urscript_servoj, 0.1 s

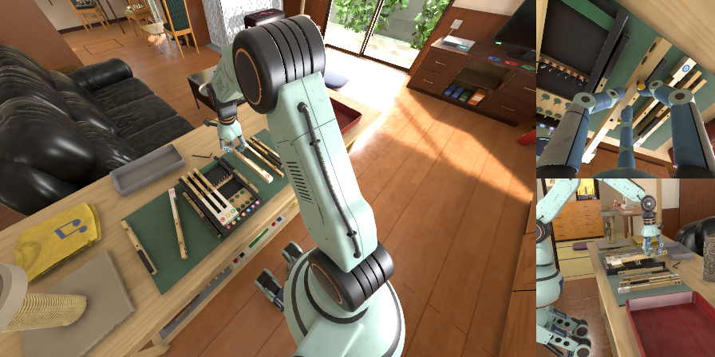R joints 12 27 90 3 49 76, 518 -113 124, 6 -1 -100, 1 -100 1, 24, tips 0 -9 146, 22 14 146, -21 14 147. Torso joints 195. Base. Camera 28 159 673, 41 -40 -82, -70 -71 0
servoj([0.2119, 0.4674, 1.5777, 0.0549, 0.8611, 1.3219])
rq_move(212)
set_thumb([0.000, -0.009, 0.146])
set_index([0.022, 0.014, 0.146])
set_middle([-0.021, 0.014, 0.147])
set_torso([0.195])
set_base([0.000, 0.000, 0.0000])

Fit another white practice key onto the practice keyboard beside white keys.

servoj([0.0958, 0.4410, 1.6212, 0.0283, 0.8347, 1.4521])
rq_move(238)
set_thumb([0.000, 0.003, 0.139])
set_index([0.017, 0.005, 0.143])
set_middle([-0.017, 0.006, 0.144])
